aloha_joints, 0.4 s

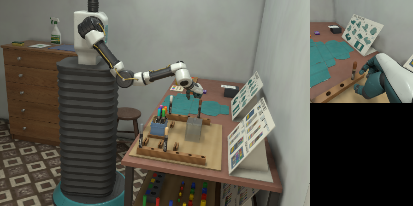R joints 36 11 75 51 -78 -16, 609 -163 199, -6 49 -87, 90 40 16, 15, tips 15 26 124, 15 68 125, 7 44 74, -10 41 66, -22 40 59. Torso joints 455. Base. Camera 411 -1879 731, -1 95 -32, 100 3 7
[0.630, 0.187, 1.313, 0.894, -1.357, -0.272, 0.16, 0.015, 0.026, 0.124, 0.015, 0.068, 0.125, 0.007, 0.044, 0.074, -0.010, 0.041, 0.066, -0.022, 0.040, 0.059, 0.455, 0.000, 0.000, 0.000]

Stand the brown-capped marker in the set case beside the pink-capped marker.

[0.771, 0.031, 1.042, 0.717, -1.165, -0.270, 0.16, 0.015, 0.026, 0.124, 0.015, 0.068, 0.125, 0.006, 0.044, 0.074, -0.010, 0.041, 0.066, -0.022, 0.039, 0.059, 0.455, 0.000, 0.000, 0.000]
